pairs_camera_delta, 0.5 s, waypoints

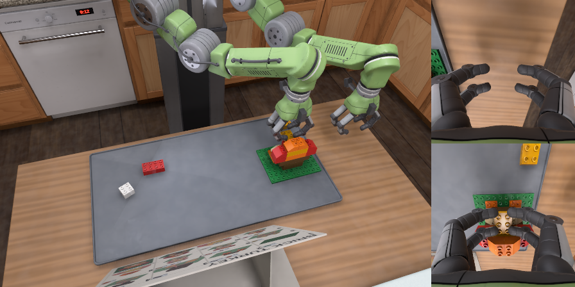R 210 -28 963, 0 64 76, 96 -22 19, 13, tips 18 -15 131, 18 14 131, -18 16 131, -18 -16 131. L 422 -49 1028, 0 64 77, 96 -23 19, 42, tips 18 29 131, 18 -29 131, -18 -29 131, -18 29 130. Base. Camera 806, 0 -65 -76

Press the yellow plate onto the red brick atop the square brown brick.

R: position x=+1 y=+7 z=+4 rotation rx=-0.1 ry=+0.0 rz=-0.1 grip=+1 index index_x=+0 index_y=+0 index_z=+0 middle middle_x=+0 middle_y=-17 middle_z=-10 ring ring_x=+0 ring_y=+17 ring_z=-10 | L: position x=+0 y=+0 z=+0 rotation rx=+0.0 ry=+0.1 rz=+0.0 grip=+1 index index_x=+0 index_y=+0 index_z=+0 middle middle_x=+0 middle_y=+0 middle_z=+0 ring ring_x=+0 ring_y=+0 ring_z=+0 | base forward=+0 left=+0 turn_left=+0.0
